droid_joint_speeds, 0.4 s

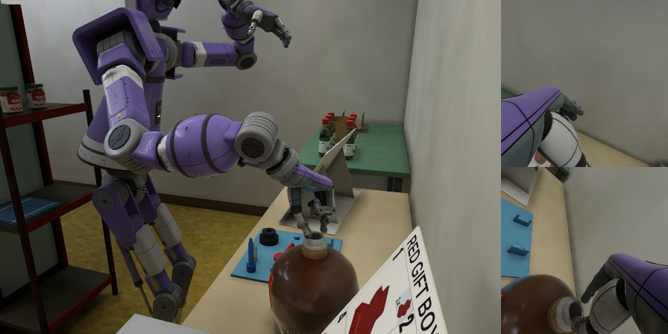R joints 36 47 5 74 63 -69 -62, 514 -488 234, 19 -24 -95, 78 62 0, 12, tips 15 28 125, 15 67 126, 7 43 69, -10 41 63. L joints 96 42 -39 134 71 -93 117, 397 30 607, 15 -77 -63, -96 -27 11, 96, tips 15 12 123, 21 -106 124, 4 -106 125, -13 -107 122. Torso joints 509. Base. Camera 457 -1159 572, -10 95 -30, 100 10 -1

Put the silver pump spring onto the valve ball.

[-0.01, 0.01, 0.01, 0.04, -0.01, -0.01, 0.05, 0.86, 0.000, -0.007, 0.000, 0.002, 0.007, 0.000, -0.002, 0.000, 0.005, 0.000, 0.000, 0.000, 0.00, 0.00, 0.00, 0.00, 0.00, 0.00, 0.00, 0.00, 0.000, 0.000, 0.000, 0.000, 0.000, 0.000, 0.000, 0.000, 0.000, 0.000, 0.000, 0.000, 0.000, 0.000, 0.000, 0.000]
